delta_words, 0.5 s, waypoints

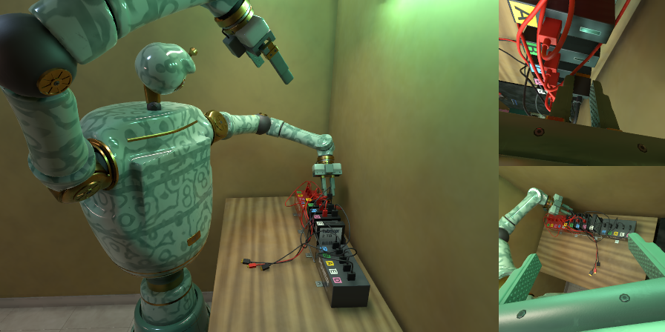R 47 8 633, 53 69 49, 44 27 -86, 110. L 314 501 1036, 1 83 -55, 100 0 1, 21. Base. Camera 700, -1 34 94, 100 2 0

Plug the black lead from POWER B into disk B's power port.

R right 0 L down 9 near 4 tipaway 0 close 21 B500500500
